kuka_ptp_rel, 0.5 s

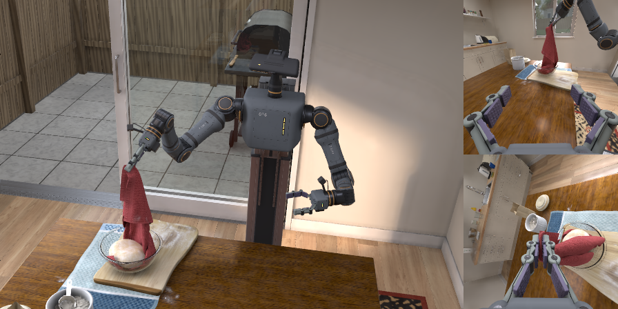R joints 50 35 93 12 -95 -103, 648 -486 437, 68 -40 -62, -72 -20 -66, 4. L joints 14 26 100 102 -72 116, 542 118 296, 30 -95 -11, -95 -31 0, 106. Torso joints 706. Camera 2259 110 1376, -88 -12 -46, -15 99 4

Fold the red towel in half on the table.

R: PTP_REL {A1 0.07, A2 0.03, A3 0.08, A4 0.01, A5 -0.30, A6 0.01}
R: GRIP(0.0)
L: PTP_REL {A1 -0.11, A2 0.22, A3 0.25, A4 0.19, A5 0.13, A6 0.10}
SET_torso({t1 45.5})
